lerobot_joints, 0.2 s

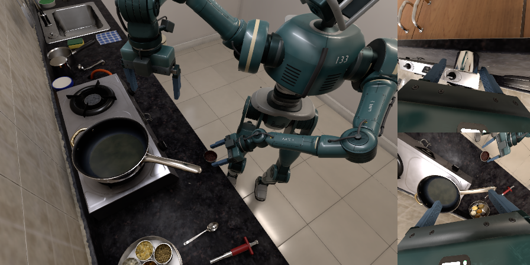R joints -12 130 20 82 129 -98 7, 405 -442 437, 0 0 -100, 0 100 0, 110. L joints 76 -12 -122 89 6 -31 88, 321 -269 40, 24 -78 -58, 96 30 -1, 79. Torso joints 477. Camera 790 -229 819, -58 -14 -80, -25 97 2
{"right_j1.pos": -11.9, "right_j2.pos": 130.2, "right_j3.pos": 20.1, "right_j4.pos": 82.3, "right_j5.pos": 128.6, "right_j6.pos": -98.5, "right_j7.pos": 6.8, "right_grip.pos": 100, "left_j1.pos": 75.7, "left_j2.pos": -12.1, "left_j3.pos": -122.2, "left_j4.pos": 88.8, "left_j5.pos": 6.5, "left_j6.pos": -30.9, "left_j7.pos": 88.1, "left_grip.pos": 72, "t1.pos": 476.6}

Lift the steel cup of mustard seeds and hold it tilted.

{"right_j1.pos": -11.9, "right_j2.pos": 130.1, "right_j3.pos": 20.1, "right_j4.pos": 82.3, "right_j5.pos": 128.6, "right_j6.pos": -98.5, "right_j7.pos": 6.8, "right_grip.pos": 100, "left_j1.pos": 75.1, "left_j2.pos": -12.6, "left_j3.pos": -122.2, "left_j4.pos": 87.0, "left_j5.pos": 6.3, "left_j6.pos": -29.8, "left_j7.pos": 88.0, "left_grip.pos": 70, "t1.pos": 476.6}
